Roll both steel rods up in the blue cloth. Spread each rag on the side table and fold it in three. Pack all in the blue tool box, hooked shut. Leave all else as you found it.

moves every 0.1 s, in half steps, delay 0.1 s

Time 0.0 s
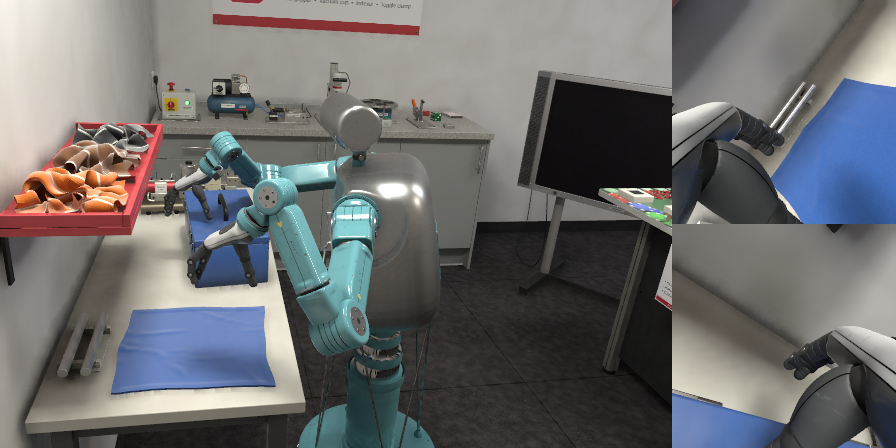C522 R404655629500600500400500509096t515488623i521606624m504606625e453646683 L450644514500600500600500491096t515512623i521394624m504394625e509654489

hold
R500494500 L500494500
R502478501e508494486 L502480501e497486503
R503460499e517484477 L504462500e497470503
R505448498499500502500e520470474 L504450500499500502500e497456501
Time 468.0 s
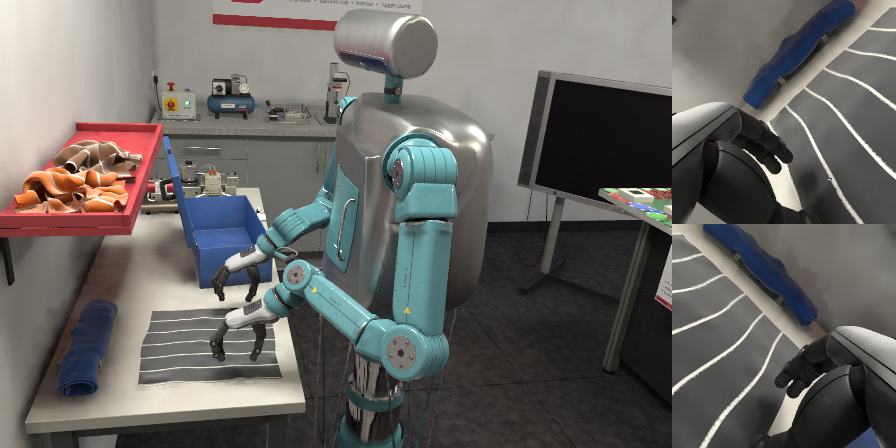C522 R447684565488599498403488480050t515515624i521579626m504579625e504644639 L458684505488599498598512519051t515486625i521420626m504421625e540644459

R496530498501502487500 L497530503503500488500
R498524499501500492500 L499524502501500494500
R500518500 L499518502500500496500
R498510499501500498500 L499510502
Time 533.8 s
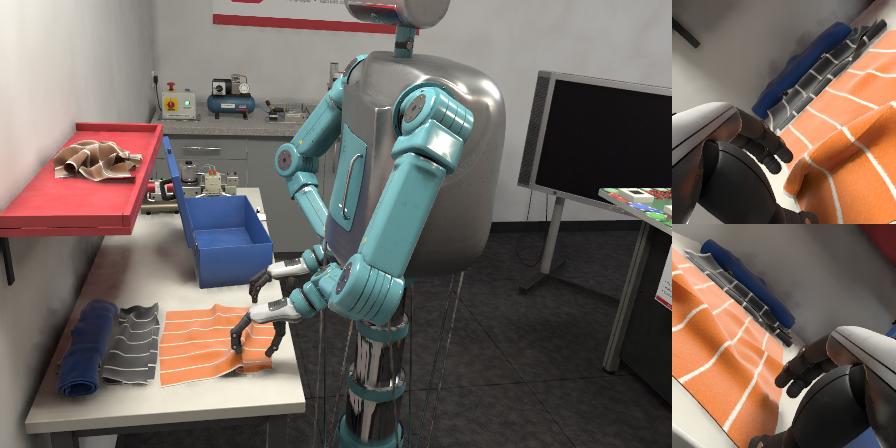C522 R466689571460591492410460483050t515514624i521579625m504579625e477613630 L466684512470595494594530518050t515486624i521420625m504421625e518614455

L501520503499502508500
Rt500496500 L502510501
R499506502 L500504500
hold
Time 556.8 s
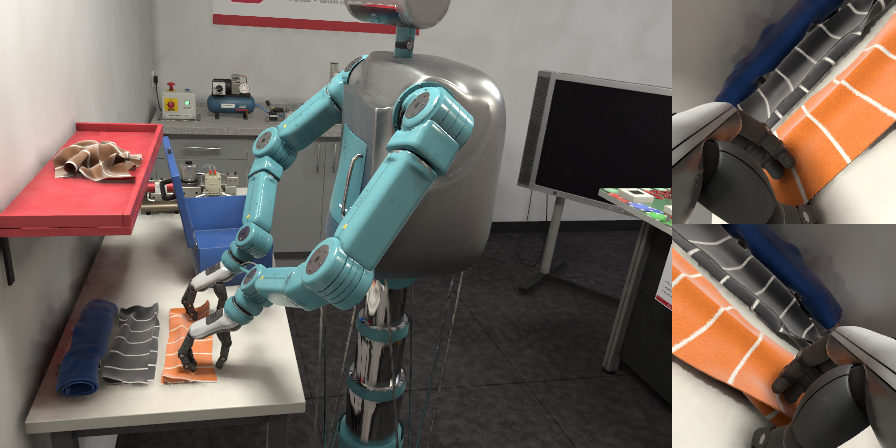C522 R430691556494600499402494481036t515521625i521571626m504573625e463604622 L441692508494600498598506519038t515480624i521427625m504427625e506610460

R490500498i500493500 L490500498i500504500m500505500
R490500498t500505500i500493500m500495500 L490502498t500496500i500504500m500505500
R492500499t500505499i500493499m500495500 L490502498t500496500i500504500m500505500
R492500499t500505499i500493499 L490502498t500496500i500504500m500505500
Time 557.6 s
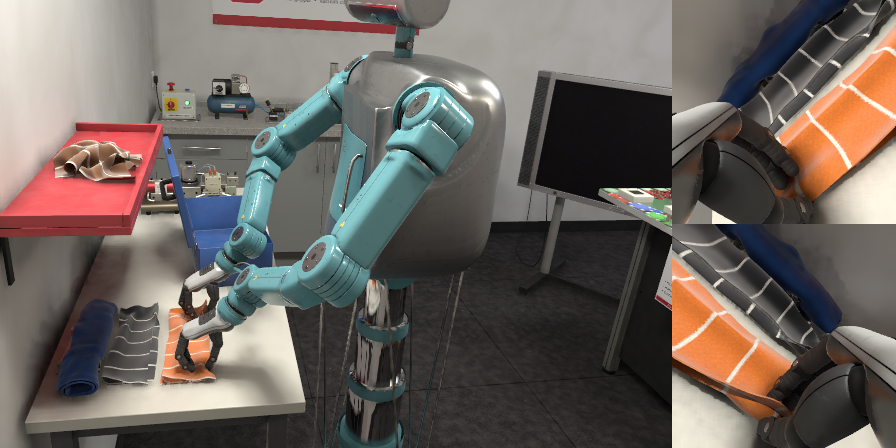C522 R426692556494600499402494481013t515530625i521555626m504560625e463603621 L437692507494600498598506519019t515473624i521438625m504441625e504610461

Rt500506500i500494500m500495500 Lt500495500i500504500m500505500
Rt500507499i500493498m500495500 Lt500495500i500505500m500505500
R499506502500500500500t500508499m500495500 Lt500494500i500505500m500505500
Rt500509499m500495500 Lt500494500i500505500m500506500
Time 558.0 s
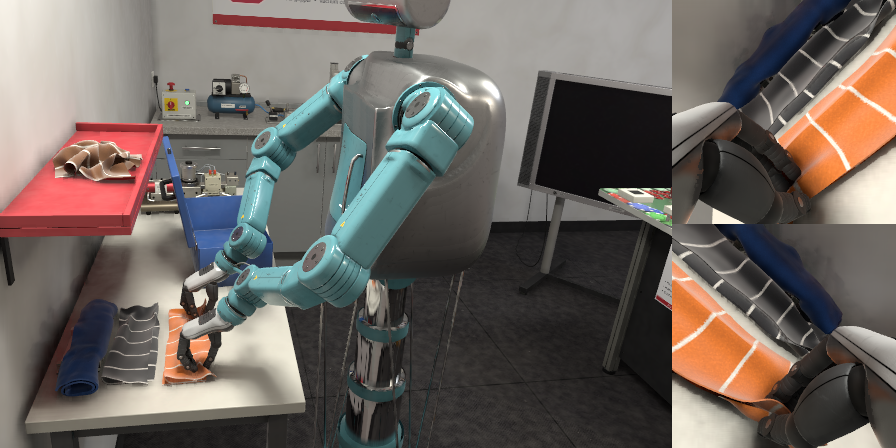C522 R426692555494600499402494481006t515532625i521551626m504555625e463603620 L437691507493600498598507519010t515469625i521442626m504446626e504610461

Rt500504499i500499500m500495500 Lt500493500i500506500m500506500
Rm500494500 Lt500496499i500507499m500506499
Rt500507498m500499499 Li500508499
R501506503500500500500t501513496i499494497m500498498 Li500508498
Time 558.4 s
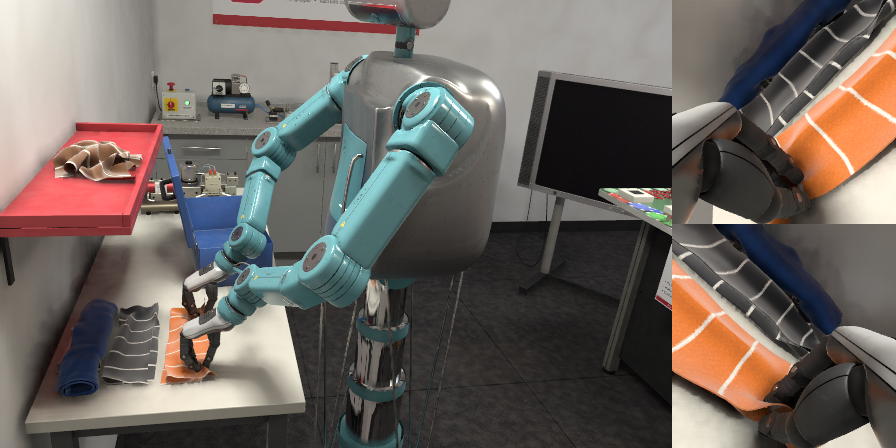C522 R426691555493600498402493481003t515532625i522551626m504550626e463603620 L437691507493600498598507519003t515467626i521447626m504452626e504610461

Rt502521494i499490496m500497497 Lt501488497i499505498
Rt502525492i498486494m501494497 Lt502481495i499509496m501504498
Lt502474491i498512494m501506496
hold
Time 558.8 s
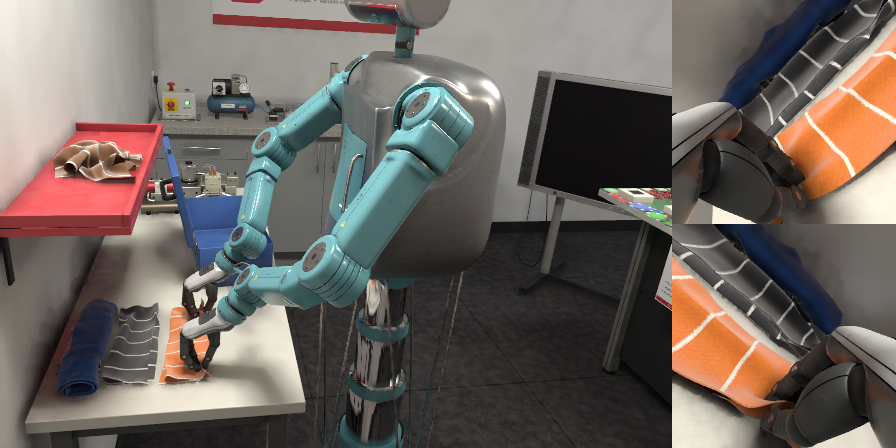C522 R426692555493600498402493481000t515536625i520551626m504551625e463603620 L437691507493600498598507519000t515465625i521449625m504452626e504610461

Rt503523491
Lm501508496
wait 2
R500502504 L499500497
R498496504 L499496497
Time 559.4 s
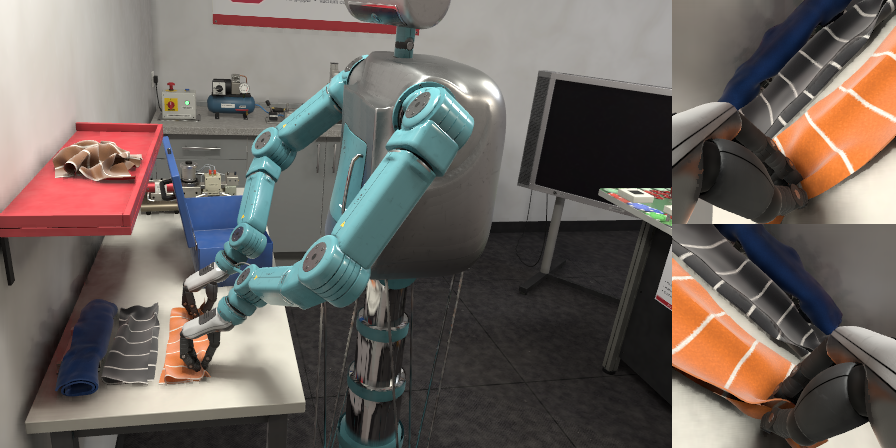C522 R426691555493600498402493481000t515536625i519551626m505551625e463603620 L437691507493600498598507519000t515464625i519449625m505451626e504610461

R498488504501500503500 L496488498501500503500
R497478503 L495478498
R496472500500500504500 L495472498500500504500
R493470501499500506500 L493470497498500505500
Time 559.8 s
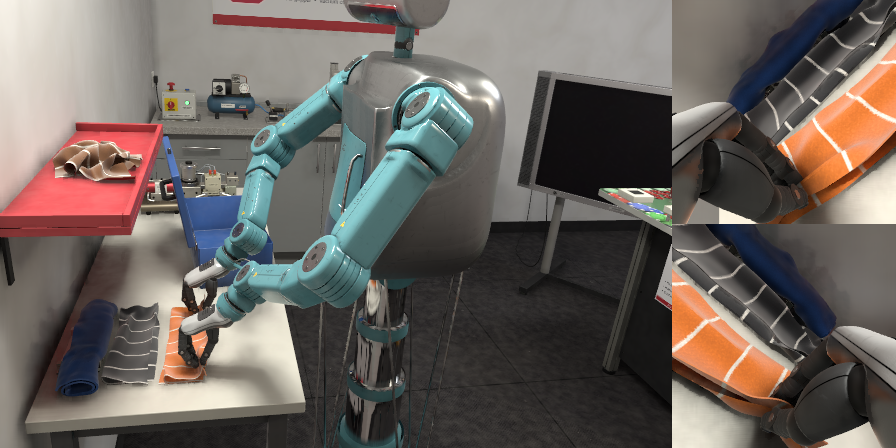C522 R426688556492600499402492481000t515536625i519551626m505551626e462603622 L436688507492600499598508519000t515464625i519450625m505451626e504609460

R491470500499500508500 L490470498499500508500
R490468498499500508500 L488468497499500508500
R490472498499500508500 L488472497499500508500
R490476498499500506500e492488503 L488478497498500505500
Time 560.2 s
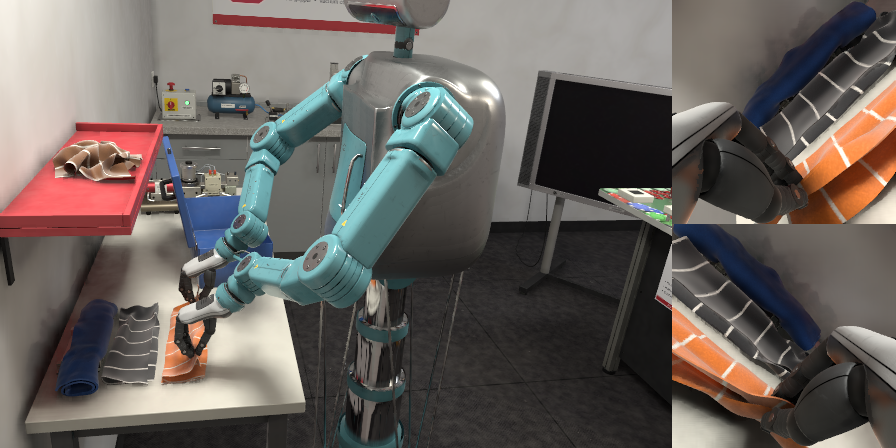C522 R424682555486599498403486481000t515537625i519551626m505551626e462601624 L434681506486599498597514519000t515464625i519450625m505451626e505608457

R492484499498500504500e493490501 L489484500498500504500
R494490499498500504500e496494500 L492488499500500504500
R496494500 L496494500
L500498500
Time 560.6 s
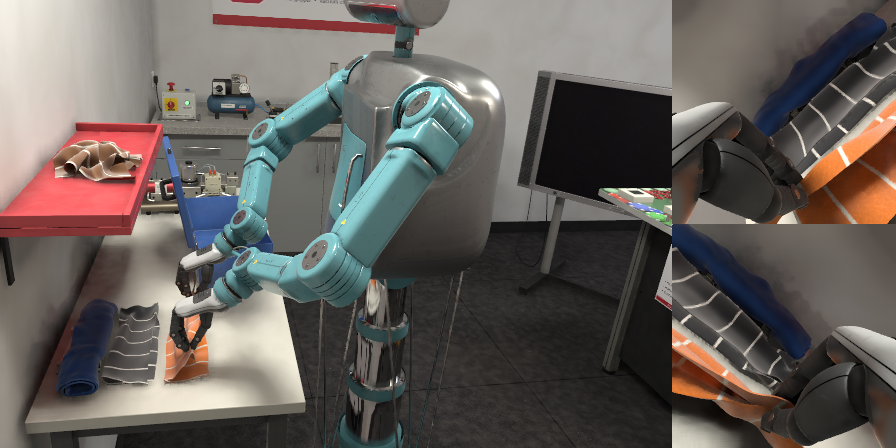C522 R422678555483599497403483481000t515537625i519551626m505551626e460599625 L432678506483599497597517519000t515464625i519450625m505451626e504607457

hold
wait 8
R501502498
R501506498501500498500 L498504499499500497500
R503512499502500496500 L496512500500500496500
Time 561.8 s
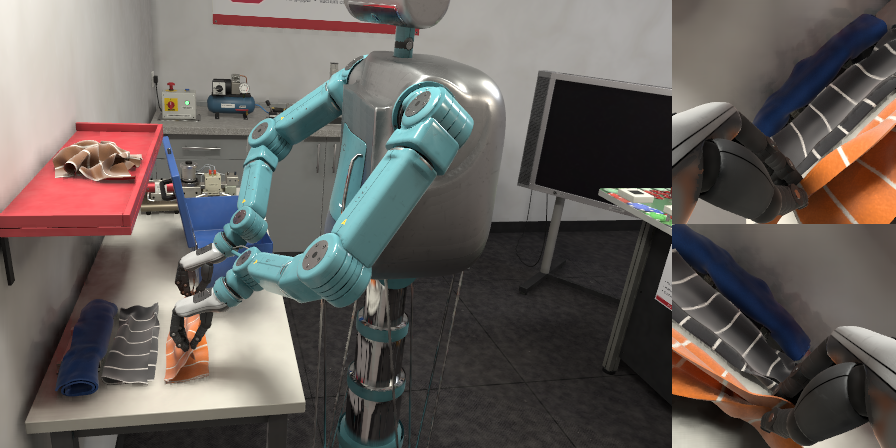C522 R422678555483598497403483481000t515537625i519551626m505551626e460599625 L432678506483599497597517519000t515464625i519450625m505451626e504607457

R502520501502500495500 L494518499501500492500
R503526499501500494500 L494522499503500488500e484496511
R505528498501500492500 L494526499501500487500e481494513
R507528499501500492500 L496528500502500486500
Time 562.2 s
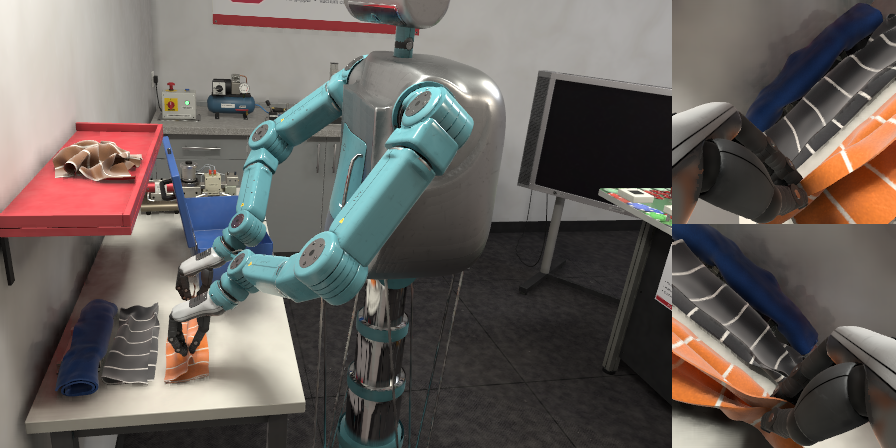C522 R423682555486599498403486481000t515537625i519551626m505551626e461600623 L431682506489599498598511519000t515464625i519450625m505451626e503607458

R508528501501500494500 L498526499502500486500
R508526501500500496500 L503524499502500486500
R506520501502500496500 L505520502503500488500
R505516502502500496500 L505514502502500490500
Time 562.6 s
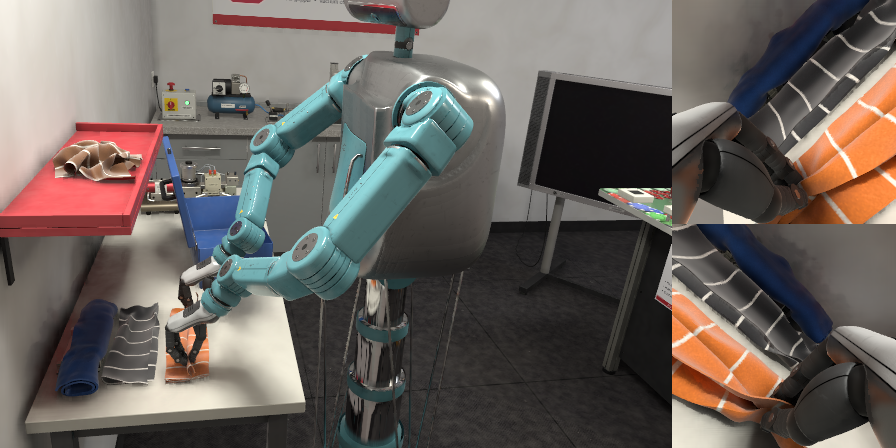C522 R424688555491600498402491481000t515537625i519551626m505551626e462602621 L431687506499600499598501519000t515464625i519450625m505451626e500606461

R506512501 L506510501501500492500
R504508502 L504506500
L503504499501498498500
hold
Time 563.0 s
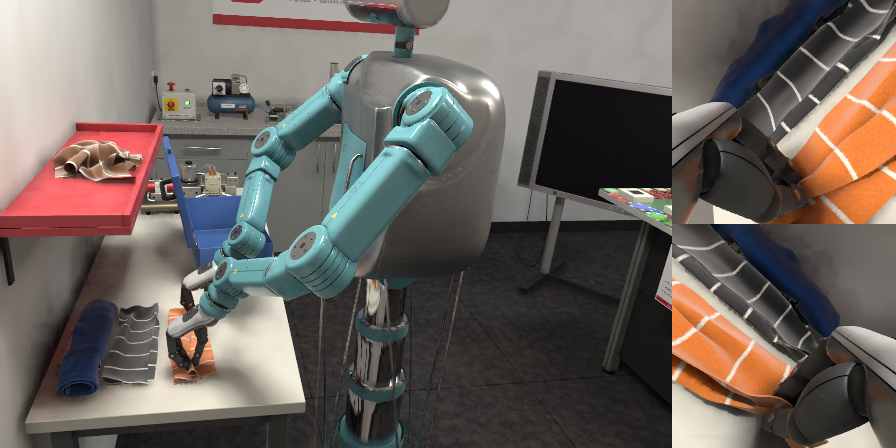C522 R426691555493600499402493481000t515536625i519551626m505551626e463603621 L432690506505600500598495519000t515464625i519450625m505451626e499606462

R500500500 L500500500501500498500
hold
hold
hold
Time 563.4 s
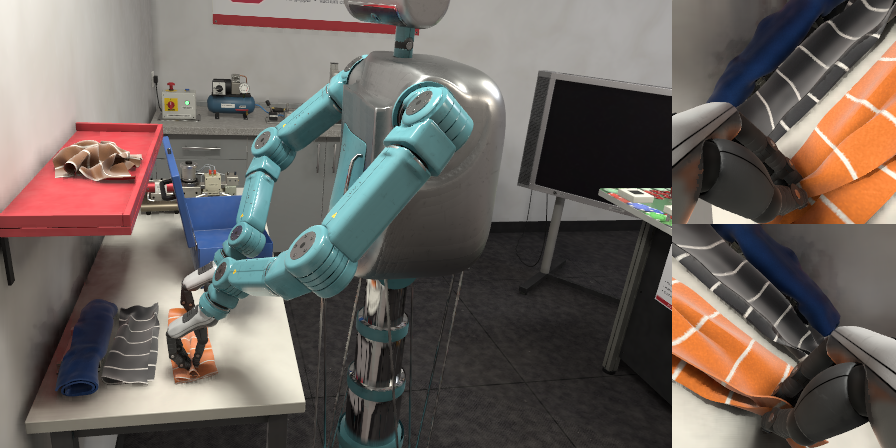C522 R426691555493600499402493481000t515536625i519551626m505551626e463603621 L433690506506600501598494519000t515464625i519450625m505451626e499606463

L502500501t502482494i501508497m500504497
L504500502499500497500t501499498i502492500m499489500
L508498501501500494500t500516500i501477501m499472502
L510496502501500492500t500523500i500474500m500477500
L511494500502500490500i500478500m500486499
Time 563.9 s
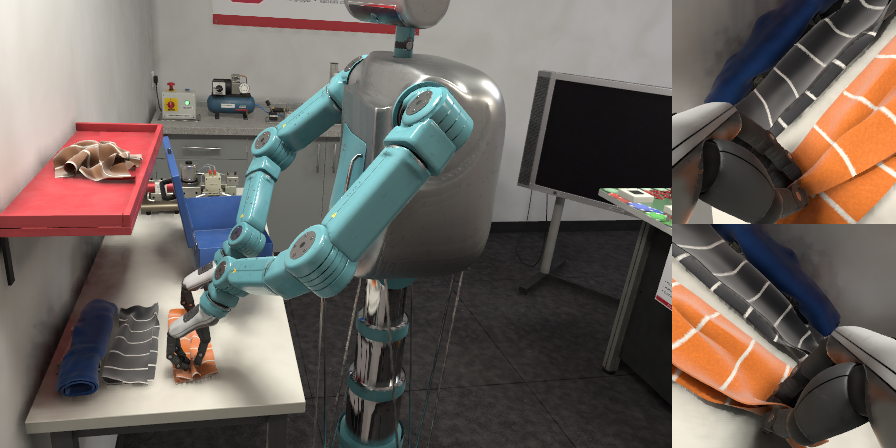C522 R426691555493600499402493481000t515536625i519551626m505551626e463603621 L434689506508600501598492519019t516470624i521436626m504434627e499606462

L513492501501502492500m500491498
L514488502501500498500i500496500m500494499
L514486502500500504500
L514486504499500508500
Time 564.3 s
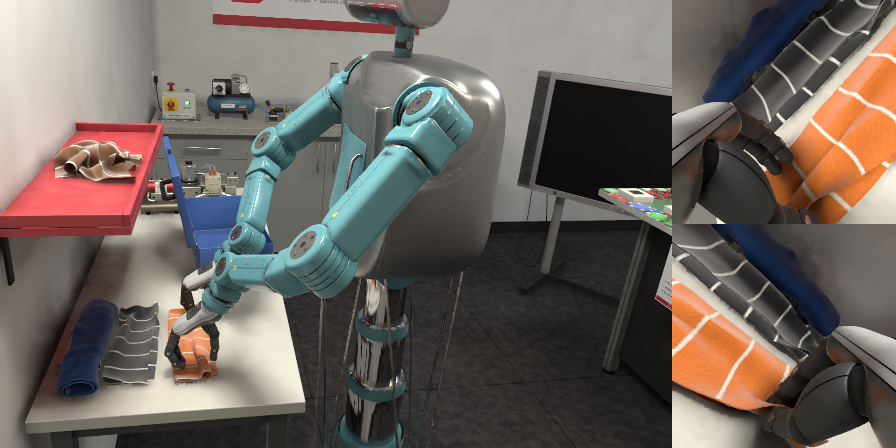C522 R425691555493600499402493481000t515536625i519551626m505551626e463603621 L437687507512599502598488519050t515486625i521421625m504421625e499605461

L510486502499500508500
L508490501
L505494502499500502500
hold
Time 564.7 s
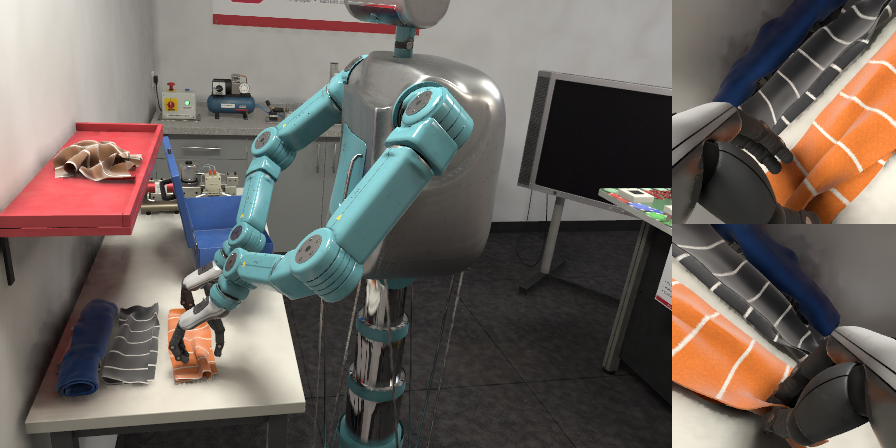C522 R426691555493600499402493481000t515536625i519551626m505551626e463603621 L439685507507600501598493519051t515486625i521421626m504421625e501606458

hold
L500500500
hold
L500500500
L505500504500500504500
L509504510499500508500
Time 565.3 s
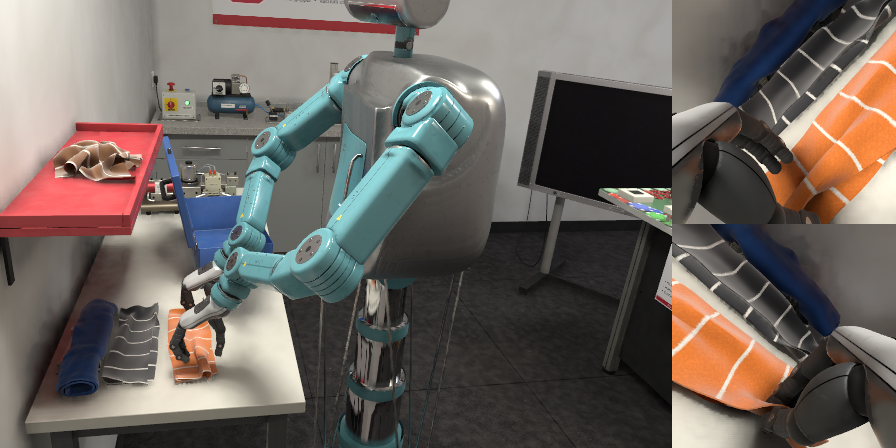C522 R426691555493600499402493481000t515536625i519551626m505551626e463603621 L439685507506600501598493519051t515486625i521421626m504421625e501606458

L512510512500500511500
L511516514499500513500
L510522513498500510500e508514512
L505524509499500508500e502510514
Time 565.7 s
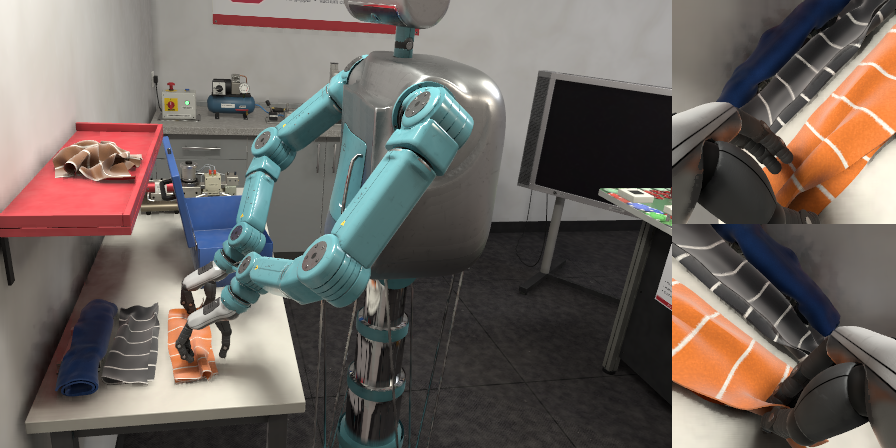C522 R426691555493600499402493481000t515536625i519551626m505551626e463603621 L441687510499600500598501519051t515486625i521421626m504421625e504608459

L500520504
L500516500499500502500
hold
hold
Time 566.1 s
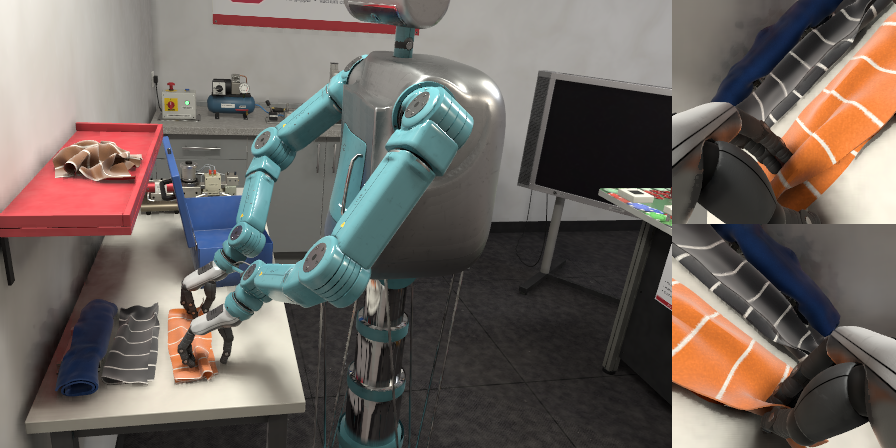C522 R425691555493600499402493481000t515536625i519551626m505551626e463603621 L441691510496600499598504519051t515486625i521421626m504421625e505610461

L499500502
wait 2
L500502500
L500506500
L500508500
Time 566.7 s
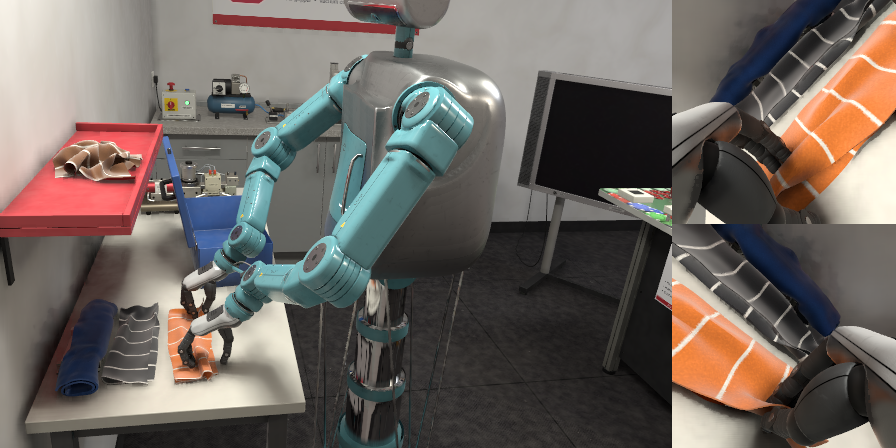C522 R426691555493600499402493481000t515536625i519551626m505551626e463603621 L441691511496600499598504519051t515486625i521421626m504421625e505610462

Lt500499500
L501508498
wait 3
Lt501498500
hold
hold
Lt501495500i500504500m500504500
L497506497t500495500i500505500m500505500
L495506498i500505500
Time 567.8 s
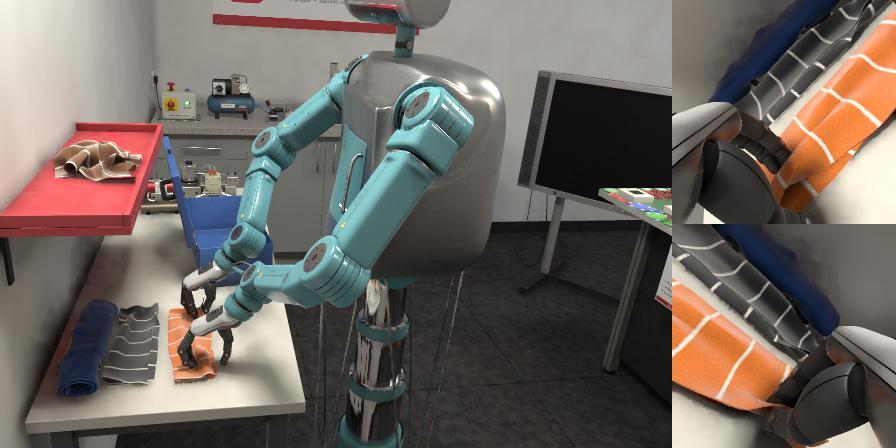C522 R426691555493600499402493481000t515536625i519551626m505551626e463603621 L441692511496600500598504519050t515487624i521421626m504421625e505610462

L493506497t500495500i500505500m500505500
L493506497i500506500m500504500
L491506496t501495500i500506500m500504500
L491506496t501495500i500506500m500504500
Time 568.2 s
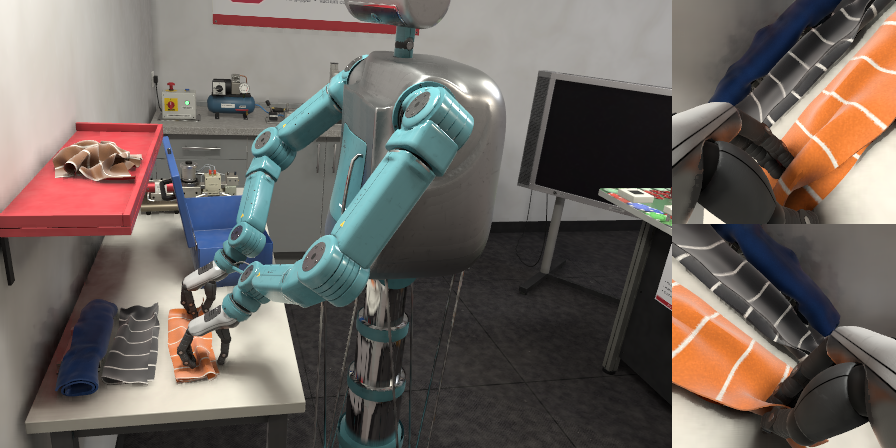C522 R426691555493600499402493481000t515536625i519551626m505551626e463603621 L440692511496600500598504519042t515485624i521427626m504428625e504610463

L493506497t500494500i500506500m500504501
L493504495t500494500i500506500m500504501
L493506495t500494500i500506500m500505500
L493506497t500494500i500506500m500505500
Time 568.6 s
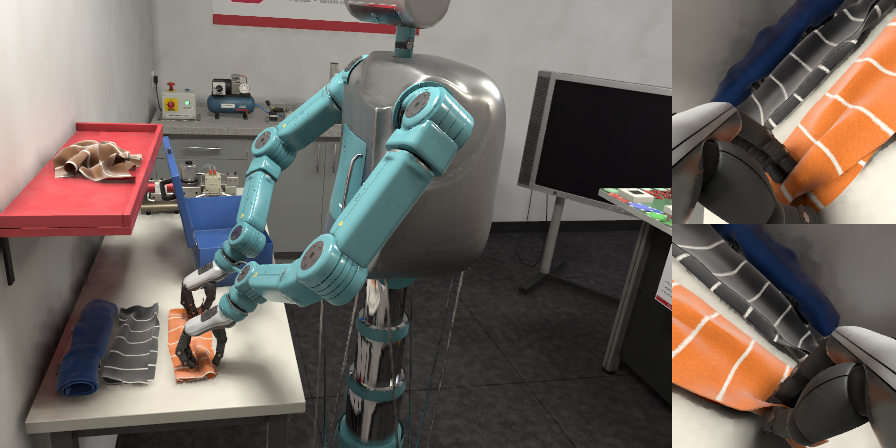C522 R426691555493600499402493481000t515536625i519551626m505551626e463603621 L438692510496600500598504519032t515480625i521434626m504433625e503610463

L493506497t500494500i500506500m500505500
L493506497t500493500i500506500m500505500
Lt500493500i500507500m500505500
Lt500493499i500507499m500505500
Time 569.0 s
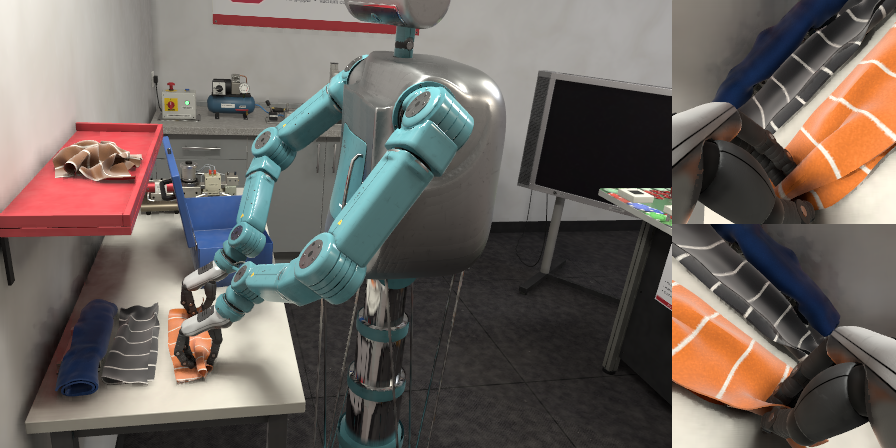C522 R426691555493600499402493481000t515536625i519551626m505551626e463603621 L436692510496600500598504519020t515476625i521441626m504439625e503610464

Lt500493499i500507499m500505500
Lt500493500i500507499m500505500
Lm500505500
Lt500494500i500505499m500505500
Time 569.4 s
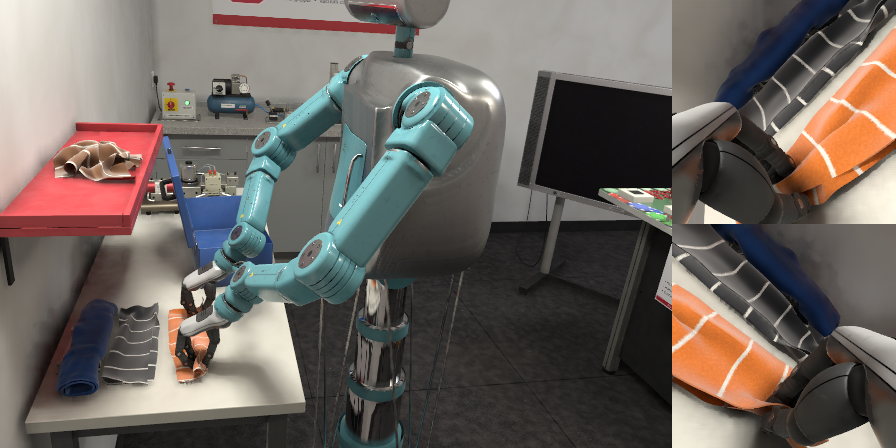C522 R426691555493600499402493481000t515536625i519551626m505551626e463603621 L436692510495600499598505519008t515469625i521448626m504445625e503610464

Lt500491499m500501500
Lt501493498i500503499m500502499
Lt501488497i499506498m500504498
Lt502483494i499510496m500506497
Lt502476492i498514494m501508497
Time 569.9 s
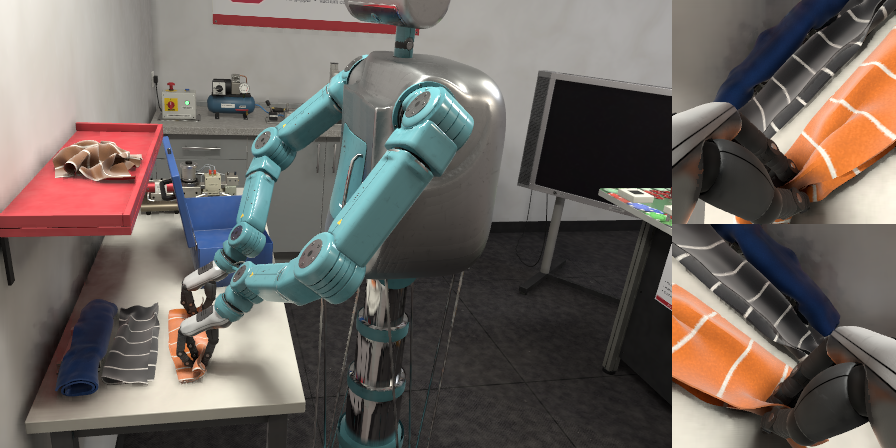C522 R426691555493600499402493481000t515536625i519551626m505551626e463603621 L436691510495600499598505519004t515467625i521451625m504446626e503610464

Lm501507497
Lt502477492
Lt502476491
hold
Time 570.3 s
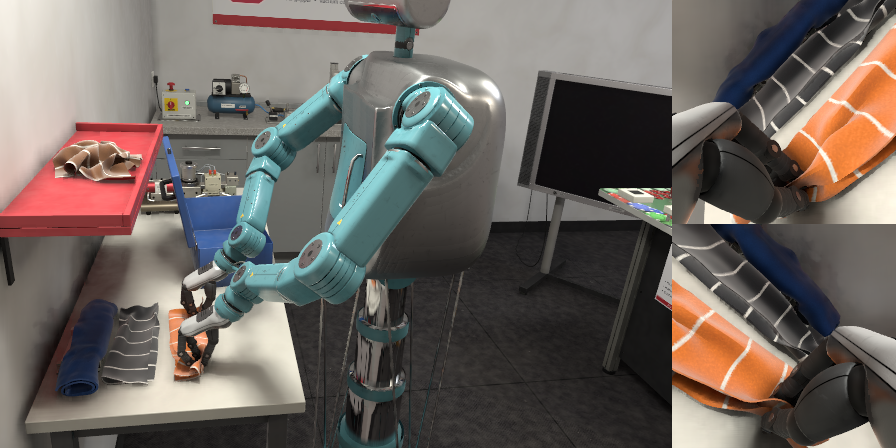C522 R426691555493600499402493481000t515536625i519551626m505551626e463603621 L436692510496600499598504519000t515466625i525454624m505449625e503610464

hold
R500494500 L501500498499500502500
R497486501 L502492496
R496478500499502502500 L498480495498500504500
R498472499498502504500 L493470495498500505500
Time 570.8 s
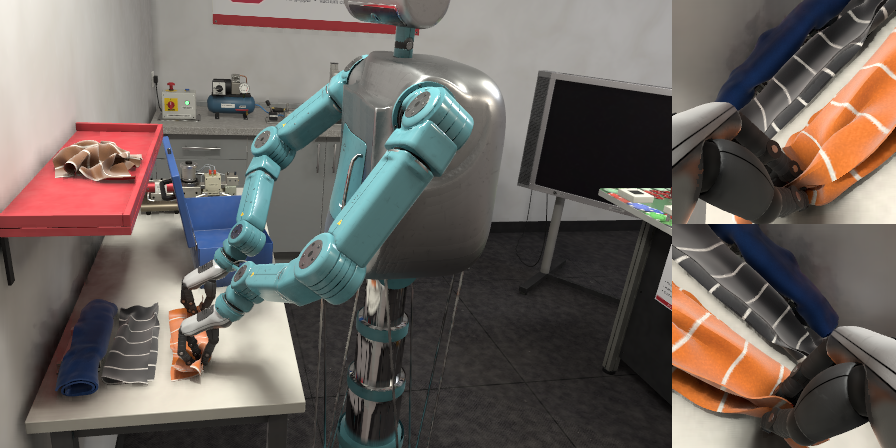C522 R425689555493600499402493481000t515536625i519551626m505551626e463603621 L436691510495600499598505519000t514466625i524455624m505449625e503610463

R496468500499500508500e490486513 L492464494498500510500t504478492
R491464500497500512500e492486514 L490462493498500514500
R488464501498500514500e496490514 L488462493496500518500
R487464501497500516500e499492513 L486462492496500518500
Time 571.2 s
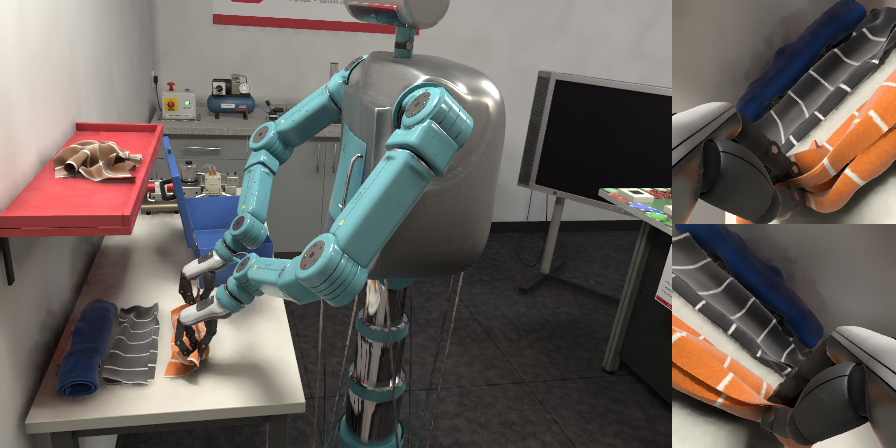C522 R424683555487599497403487482000t515536625i519551626m505551626e461600624 L434684509488599498597512519000t513464624i524456624m505449625e504609460

R487464501497500516500e497494512 L485462494496500518500
R485464500497500516500e498494510 L484462493497500516500
R483464499497500516500e499494508 L482464492497500516500
R483464499497500516500e497492507 L482464492495500515500
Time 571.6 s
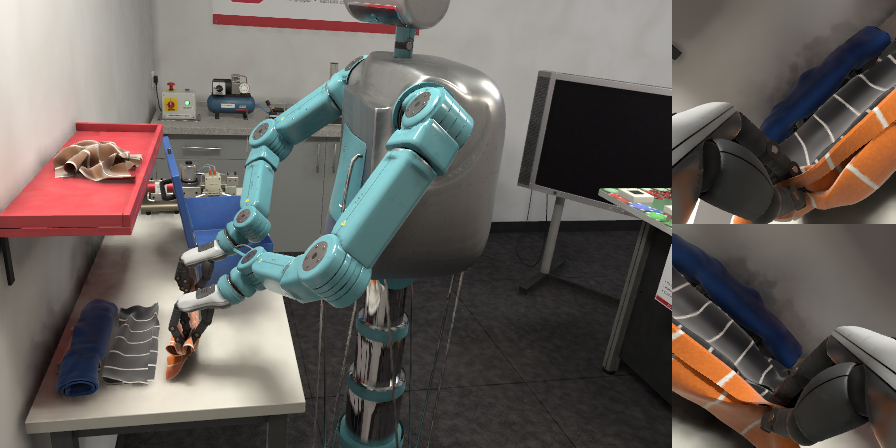C522 R421675555476597495405476482000t515537625i519551626m505551626e461599626 L431675507475597496595525518000t513464624i524456624m505449625e504608457

R485470500498500514500 L485470494496500514500
R487476499497500512500 L489476495497500512500
R491482500499500508500 L491484496499500508500
R493488501499500506500 L495490498499500506500
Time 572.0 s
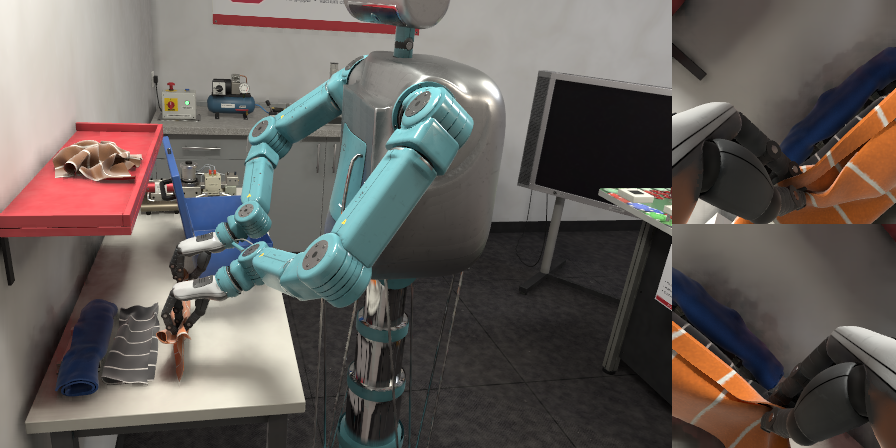C522 R417668554466594493408465482000t515537625i519551626m505551626e460598627 L427669506466594493592535518000t513464624i524456624m505449625e504607456

hold
L501500498
hold
hold
